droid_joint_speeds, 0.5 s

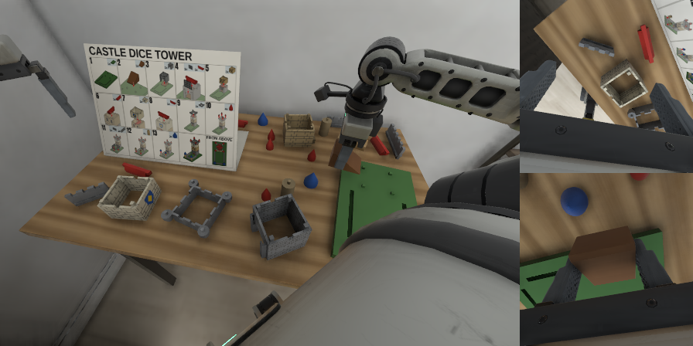R joints 117 102 -115 128 -93 95 -7, 280 -406 95, 0 0 -100, 56 -83 0, 58. L joints 108 7 -108 35 113 -96 26, 599 131 220, 0 0 -100, 0 -100 0, 110. Torso joints 354. Base. Head -34 49. Camera 105 -44 424, 55 -37 -75, -56 -83 0

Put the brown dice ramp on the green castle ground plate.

[-0.04, 0.17, 0.06, -0.02, -0.05, 0.06, 0.52, 0.57, 0.00, 0.00, 0.00, 0.00, 0.00, 0.00, 0.00, 0.00, 0.000, 0.000, 0.000, 0.000, 0.00, 0.00]
